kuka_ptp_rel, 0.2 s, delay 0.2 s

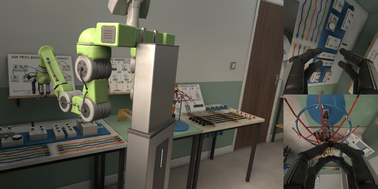R joints 73 5 84 43 105 133 75, 137 -738 375, -29 -51 -81, 87 -50 0, 9, tips 18 -12 147, 18 13 147, -18 6 146, -18 -4 145. L joints -10 -7 83 61 114 155 -66, 554 113 326, 37 -7 -93, 91 -16 37, 40, tips 18 28 147, 18 -28 146, -18 -28 147, -18 28 146. Torso joints 665. Base. Camera -540 883 639, 48 -85 -22, -86 -50 7

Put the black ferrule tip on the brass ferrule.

R: PTP_REL {A1 2.82, A2 4.68, A3 -3.00, A4 -2.06, A5 2.28, A6 -1.27, A7 -1.09}
R: GRIP(0.0)
L: PTP_REL {A1 0.09, A2 0.08, A3 -0.10, A4 -0.01, A5 0.10, A6 -0.04, A7 -0.01}
